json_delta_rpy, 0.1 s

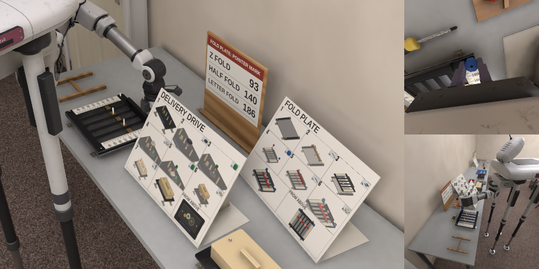R 573 -154 834, 0 0 -100, -48 -88 0, 27. Base. Camera -598 -1050 1909, 69 41 -60, 53 -84 3

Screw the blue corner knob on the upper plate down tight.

{"arm": {"position": {"x": 0.0, "y": -0.1, "z": 0.0}, "rotation": {"roll": 0.5, "pitch": -0.1, "yaw": -10.5}, "grip": 0.38}}
